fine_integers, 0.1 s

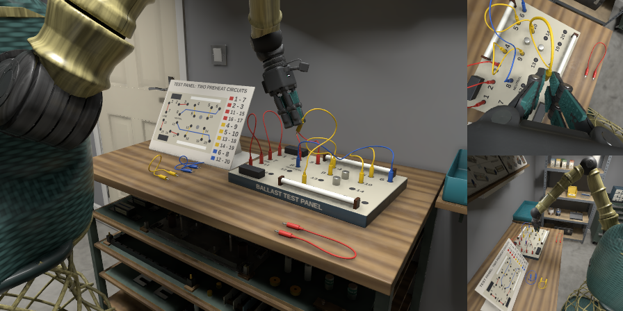R 677 -256 213, 7 -38 -92, -98 -20 0, 11. Base. Camera -119 -817 441, 67 67 -33, 70 -71 -2
67664,-25616,21300,22076,-18038,4439,1111,0,0,0

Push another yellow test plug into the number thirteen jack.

71651,-29067,18570,19569,-17964,6214,48,4,0,7
